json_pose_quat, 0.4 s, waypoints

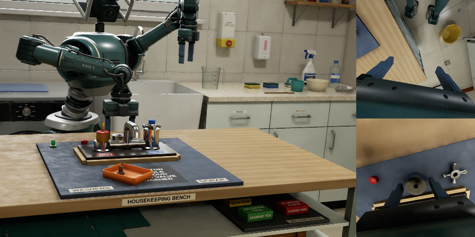R 334 -443 43, -1 0 -100, 77 64 -1, 66. L 417 -9 277, 0 0 -100, 0 100 0, 110. Base. Camera 1015 -1974 458, -29 93 -20, 95 31 6
{"right": {"position": [0.334, -0.443, 0.043], "rotation": [0.005, -0.426, -0.905, 0.001], "gripper": 0.066}, "left": {"position": [0.417, -0.009, 0.277], "rotation": [0.000, -0.001, 1.000, 0.000], "gripper": 0.110}, "base": [0.000, 0.000, 0.000]}

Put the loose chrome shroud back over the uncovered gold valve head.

{"right": {"position": [0.334, -0.443, 0.035], "rotation": [0.005, -0.426, -0.905, 0.002]}}
